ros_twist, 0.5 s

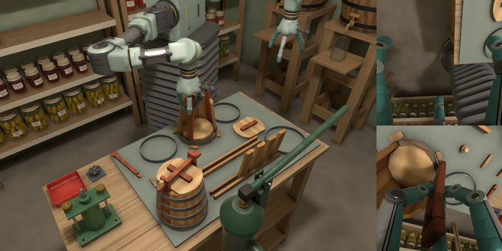R 319 -454 205, 1 -3 -100, -51 -86 2, 9, tips 0 -17 146, 8 6 144, -8 6 143. L 544 27 276, 0 0 -100, 0 -100 0, 142, tips 0 82 147, 71 -41 147, -71 -41 147. Base. Camera 742 -1198 856, -38 66 -65, 88 47 -4

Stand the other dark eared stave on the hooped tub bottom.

right_twist: {linear: {x: -0.041, y: 0.021, z: -0.010}, angular: {x: -0.01, y: 0.00, z: 0.04}}
right_gripper: {position: 0.000}
right_thumb: {thumb_x: 0.000, thumb_y: 0.000, thumb_z: 0.000}
right_index: {index_x: 0.000, index_y: 0.000, index_z: 0.000}
right_middle: {middle_x: 0.000, middle_y: 0.000, middle_z: 0.000}
left_twist: {linear: {x: 0.000, y: 0.000, z: 0.000}, angular: {x: 0.00, y: 0.00, z: 0.00}}
left_gripper: {position: 0.142}
left_thumb: {thumb_x: 0.000, thumb_y: 0.000, thumb_z: 0.000}
left_index: {index_x: 0.000, index_y: 0.000, index_z: 0.000}
left_middle: {middle_x: 0.000, middle_y: 0.000, middle_z: 0.000}
cmd_vel: {linear: {x: 0.000, y: 0.000}, angular: {z: 0.000}}
